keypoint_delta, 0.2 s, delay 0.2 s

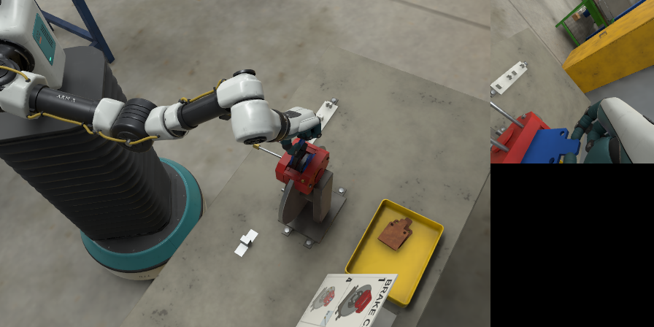R 24 867 568, 24 96 -13, 59 -4 81, 7, tips 17 31 107, 18 61 108, 6 45 63, -10 43 56, -22 42 51. Base. Camera 1950, -11 85 52, 99 13 0

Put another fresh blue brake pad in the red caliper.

R495505503505500505497501494t502517490i504481487m500499500r500500500l501499501
